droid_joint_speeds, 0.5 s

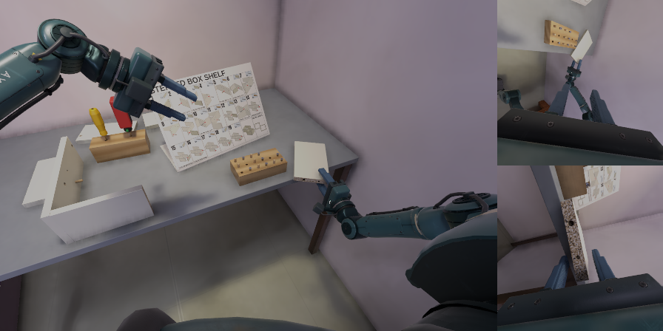R joints 36 54 -91 61 104 57 76, 544 -477 8, 99 -13 0, 0 1 100, 44. L joints 88 14 -74 60 -62 67 42, 573 -74 343, -2 -79 -62, 2 -62 79, 40. Torso joints 403. Base. Head -22 42. Camera 107 -31 577, 69 -28 -67, -37 -93 0

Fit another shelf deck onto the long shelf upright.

[0.03, -0.05, 0.01, -0.10, -0.03, -0.05, 0.04, 0.60, 0.00, 0.00, 0.00, 0.00, 0.00, 0.00, 0.00, 0.64, 0.000, 0.000, 0.000, 0.000, 0.00, 0.00]
